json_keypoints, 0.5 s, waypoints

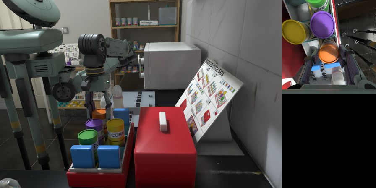R 429 -327 135, -1 0 -100, -93 38 1, 55. Base. Camera 514 -997 451, 10 93 -35, 99 -12 -3
{"arm": {"points": [429.6, -326.8, 255.3, 463.5, -341.3, 135.1, 394.1, -313.0, 135.5]}, "base": [0.0, 0.0, 0.000]}

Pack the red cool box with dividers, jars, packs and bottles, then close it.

{"arm": {"points": [429.5, -326.8, 248.9, 459.3, -339.6, 128.7, 398.1, -314.6, 129.1]}, "base": [-0.2, 0.1, 0.000]}
